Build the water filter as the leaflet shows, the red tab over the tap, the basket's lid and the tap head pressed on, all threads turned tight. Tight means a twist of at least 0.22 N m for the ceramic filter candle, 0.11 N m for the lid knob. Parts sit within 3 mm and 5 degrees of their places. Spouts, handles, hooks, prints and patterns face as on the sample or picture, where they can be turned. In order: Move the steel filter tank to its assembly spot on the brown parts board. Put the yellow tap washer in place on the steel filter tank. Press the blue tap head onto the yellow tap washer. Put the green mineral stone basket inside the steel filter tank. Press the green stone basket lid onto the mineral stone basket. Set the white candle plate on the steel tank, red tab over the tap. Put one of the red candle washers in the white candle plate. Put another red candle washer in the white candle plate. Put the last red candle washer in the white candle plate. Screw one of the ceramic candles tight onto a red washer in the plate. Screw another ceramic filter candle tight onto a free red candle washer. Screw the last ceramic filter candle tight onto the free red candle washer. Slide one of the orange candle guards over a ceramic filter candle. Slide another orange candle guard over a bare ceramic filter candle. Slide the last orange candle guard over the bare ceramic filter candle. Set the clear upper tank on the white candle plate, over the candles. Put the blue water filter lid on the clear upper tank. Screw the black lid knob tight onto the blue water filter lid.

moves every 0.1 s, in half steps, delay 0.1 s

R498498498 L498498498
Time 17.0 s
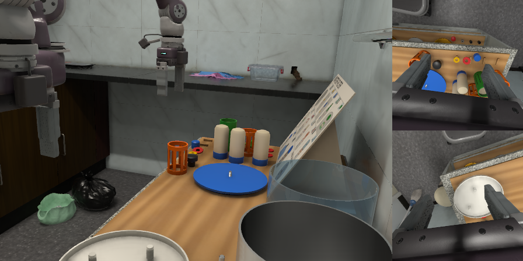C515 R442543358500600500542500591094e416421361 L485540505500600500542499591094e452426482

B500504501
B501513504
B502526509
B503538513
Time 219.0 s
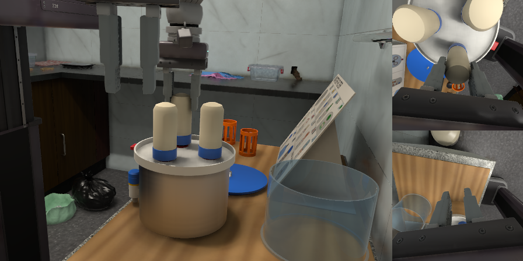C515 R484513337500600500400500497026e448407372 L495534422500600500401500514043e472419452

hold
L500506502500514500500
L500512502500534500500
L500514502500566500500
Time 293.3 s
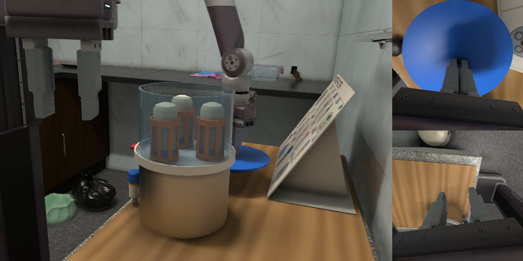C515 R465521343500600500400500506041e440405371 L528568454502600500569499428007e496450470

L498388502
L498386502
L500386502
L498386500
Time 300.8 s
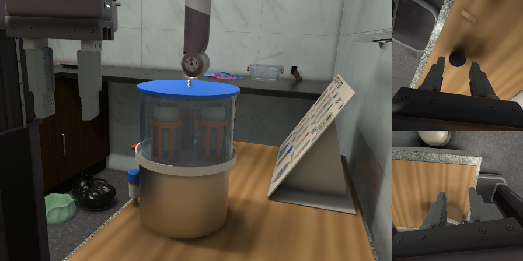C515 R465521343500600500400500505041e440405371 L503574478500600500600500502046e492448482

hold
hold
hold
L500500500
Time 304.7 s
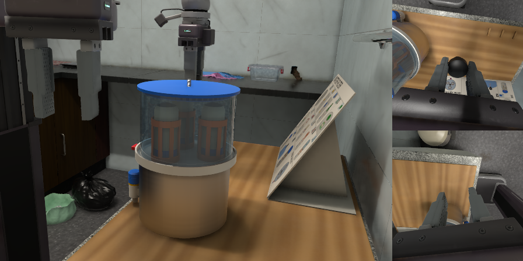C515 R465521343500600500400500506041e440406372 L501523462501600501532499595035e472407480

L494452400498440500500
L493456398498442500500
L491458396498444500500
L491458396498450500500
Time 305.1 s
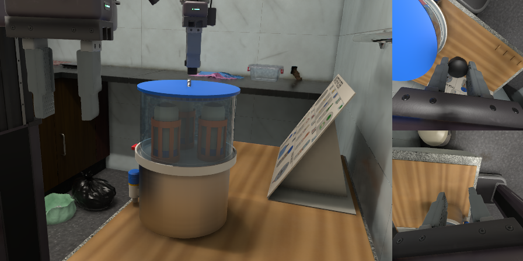C515 R465521343500600500400500506041e440406372 L500513440501600501489499599035e467403472

L491460396498456500500
L493466398498454500500
L494474404498448500500
L493490426498442500500
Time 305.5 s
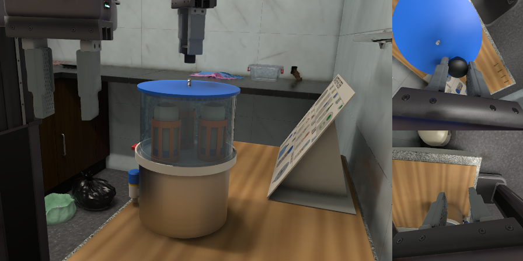C515 R465521343501600500400501506041e440406372 L499506418501600501455500589035e465405462

L495504452498442500500
L497518478498456500500
L498524494498476498500
L498516502498490498500
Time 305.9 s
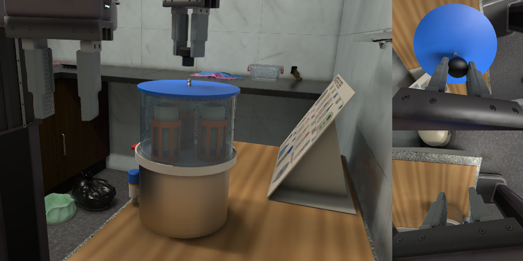C515 R465522343500600500400501506041e440406372 L498508409500600501426500568035e465410456

hold
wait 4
L498498504
hold
hold
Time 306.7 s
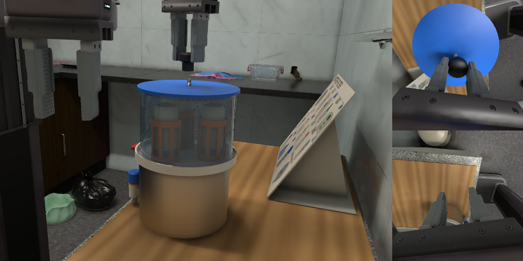C515 R465521343500600500400500506041e440406372 L498509409501600500425501566035e465411455

hold
L500504500
L504508496
L504512498
L500514500
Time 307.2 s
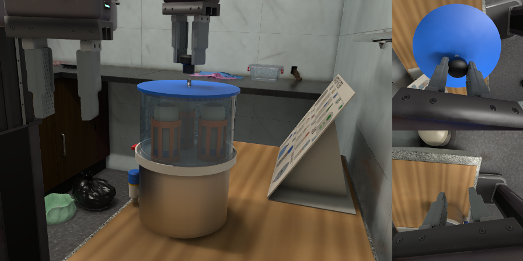C515 R465521343501600500400501506041e440406372 L499510408501600500425501566035e466412454

L498514502
L498516504
L498518504
L498516502
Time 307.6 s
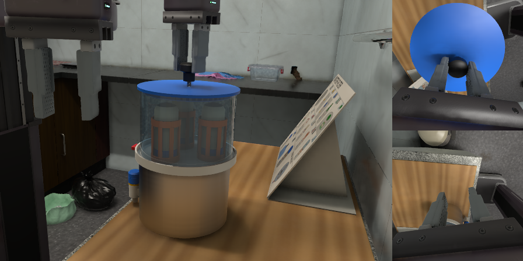C515 R465521343501600500400501506041e440406372 L499514408501600500425501566035e467414454

L498510502
hold
hold
hold
L498508502500516500500
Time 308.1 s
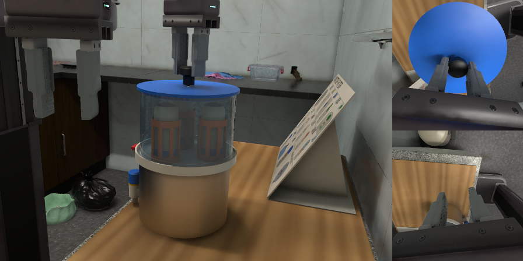C515 R465521343501600500400501505041e440406372 L499515408501600500425501566035e467415453

L498512502500536500500
L498512502500564500500
L498512502500588500500
L498512502500602500500
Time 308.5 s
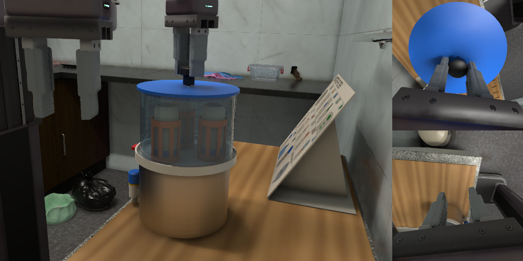C515 R465521343501600500400501505041e440406372 L499515408501600500444501583035e467416453

L498512502500604500500
L498512502500604502500
L498512502502604502500
Re500498500 L498510502502604500500e500514500
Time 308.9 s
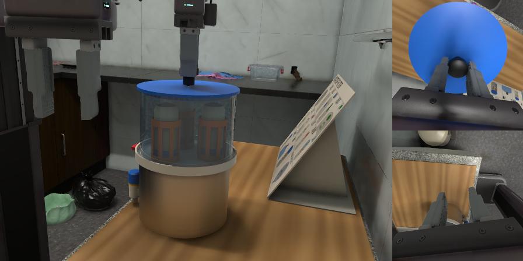C515 R465521343501600500400501505041e440406372 L499515408501600499516500599035e467415453

L498510502500606500500
L498510502500606500500
L498510502500604500500
L498510504500604500500
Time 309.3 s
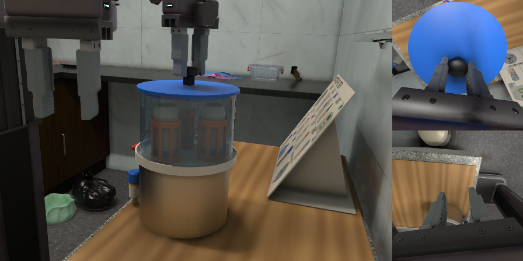C515 R465521343501600500400501506041e440406371 L499515408501600500580499560035e467416453

L498510504500604500500
L498510502500604500500
L498510504500604500500
L498510504500604500500
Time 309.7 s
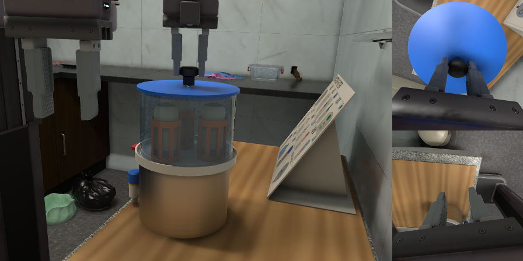C515 R465521343501600500400501506041e440406371 L499515408501600499599499488035e467416453

L498510504502604500500
L498510504502604500500
L498510504500606500500
L498510502500606500500
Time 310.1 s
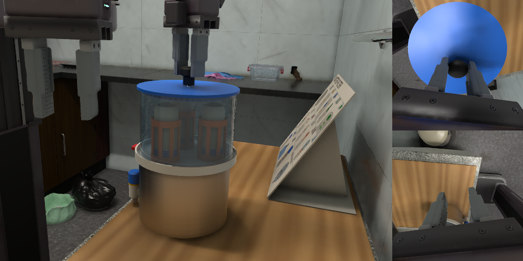C515 R465521343501600500400501506041e440406371 L499516408501600500563499422035e467416453

L498510502500604500500
L498510502500604500500
L498510502500604500500
L498510502500600500500
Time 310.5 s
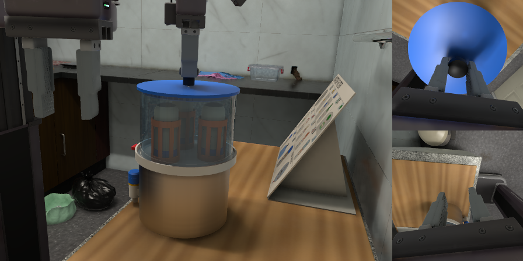C515 R465521343501600500400501505041e440406371 L499516408501600500491500400035e467416453

L500510502500590500500
L498508502500560500500
L498508502500526500510
L498508502500508500508
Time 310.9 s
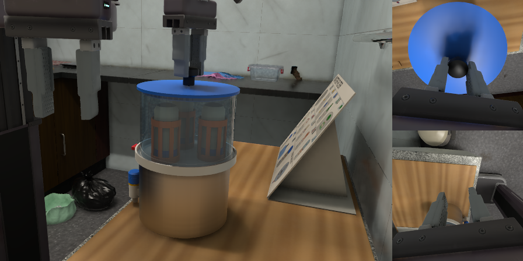C515 R465521343501600500400501506041e440406371 L499516408501600500436500423035e467416453

hold
L498498504
L496496506500498500500
L496492506500484500500
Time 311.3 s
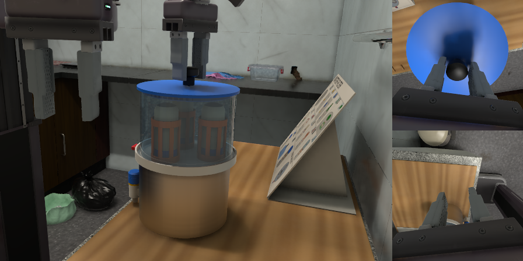C515 R465522343500600500400500506041e440406372 L499517408501600500433500426043e467416453

L498488504500466500500
L498492502500434500500
L498496502500404500500
L498498502500392500500
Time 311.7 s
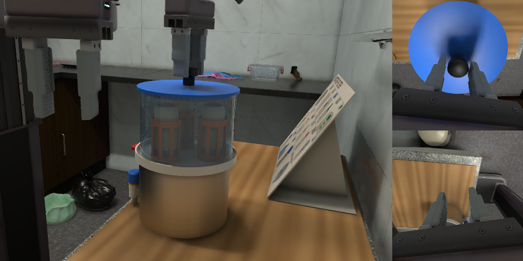C515 R465521343500600500400501506041e440406372 L499516408501600500455500410043e467415453

L498498502500390500500
L498500504500388500500
L498500504500388498500
L498498504500388498500
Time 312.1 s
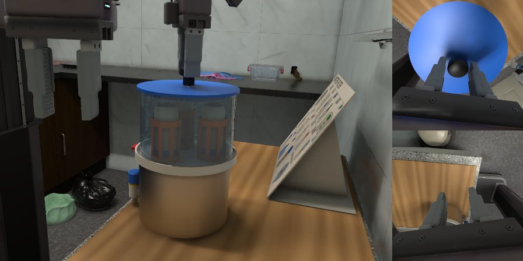C515 R465521343500600500400501506041e440406372 L499516408500600500535500406043e467415453

L498498502500390500500
L498498502500390500500
L498498504500390500500
L498498504500388500500
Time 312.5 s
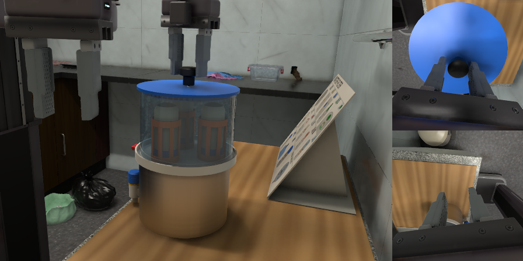C515 R465521343500600500400501506041e440406372 L499516408501600500592499462043e467415453

L498500502500388500500
L498500502500390500500
L498498502498390500500
L498498504498388498500
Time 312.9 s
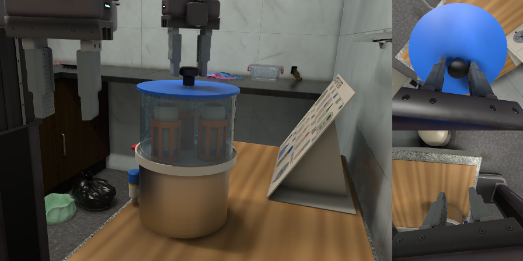C515 R465521343500600500400500506041e440406372 L499516408500600500594500533043e467415453

L498498504500388500500
L498498502500390500500
L500498502500390500500
L500498502500390500500
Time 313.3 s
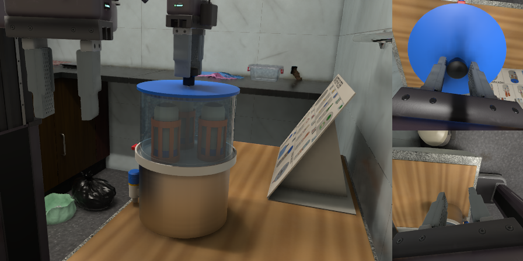C515 R465521343500600500400501506041e440406372 L499516408501600500530500595043e467415453

L498498502500388500500
L498498502500388498500
L498498504500392498500
L498498504498412500500
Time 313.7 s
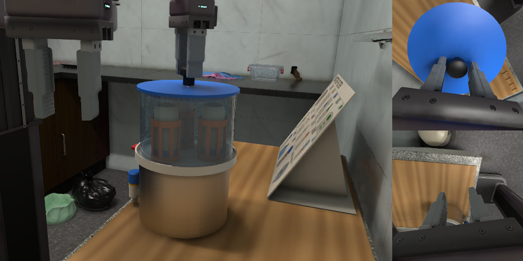C515 R465521343500600500400500506041e440406372 L499516408501600500450500587043e467415453

L498498502498438500500
L498498502500466500500
hold
hold
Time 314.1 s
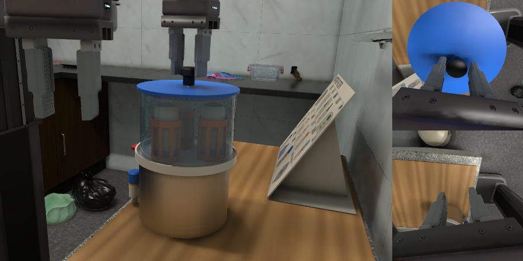C515 R465521343500600500400500506041e440406372 L499516408500600500415500553043e467415453

L498498502500500500488
hold
hold
hold
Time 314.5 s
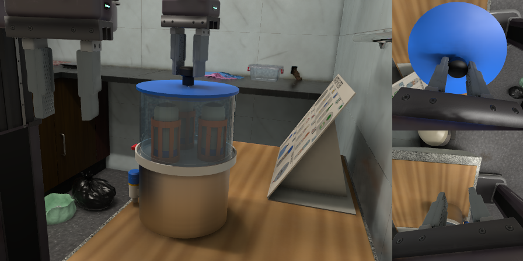C515 R465521343500600500400500506041e440406372 L499516408500600500415500552035e467415453

L500504504500516500500
L500510504500536500500
L498512504500566500500
L498512504500592500500
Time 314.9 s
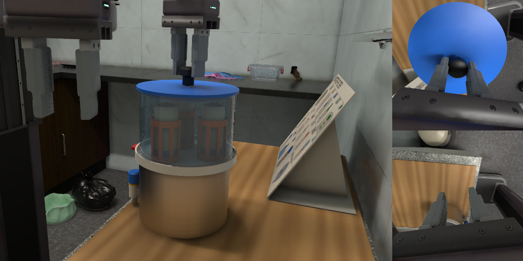C515 R465521343501600500400501506041e440406372 L499516408500600500422500562035e467415453

L498512504500606500500
L498512504500608500500
L498512504500608500500
L498510504500608500500
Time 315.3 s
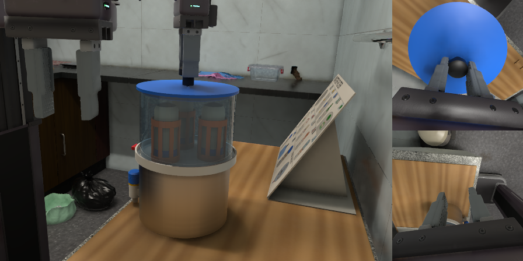C515 R465521343501600500400501505041e440406371 L499516408501600500493500600035e467415453

L500510504500608500500
L500510504500608500500
L498510504500608500500
L498510504502608500500
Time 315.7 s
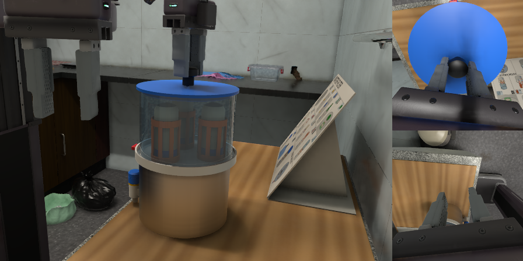C515 R465521343501600500400501506041e440406371 L499516408501600499566500575035e467415453

L498510504502610500500
L498510504500610500500
L498510504500608500500
L498510504500608500500
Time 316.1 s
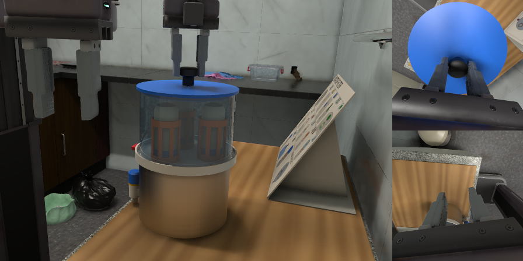C515 R465521343501600500400501505041e440406371 L499516408501600499599499515035e467415453

L498510504500608500500
L498510504500608500500
L498510504502608500500
L498510504500608500500
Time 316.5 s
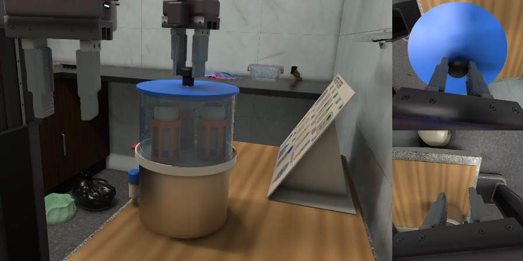C515 R465521343501600500400501506041e440406371 L499516408500600499574499432035e468415453

L498510504500608500500
L498510504500608500500
L498510504500608500500
L498510504500608500500
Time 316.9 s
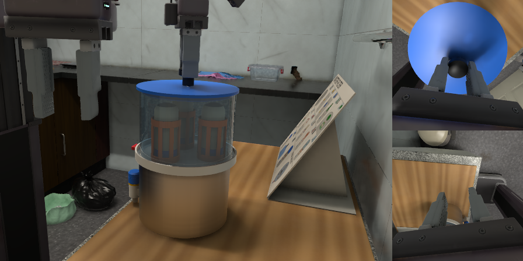C515 R465521343501600500400501506041e440406371 L499516408500600500503500400035e468415452

L498510504500604500500
L498510504500594500500
L498510504500562500500
L498510504500526500510
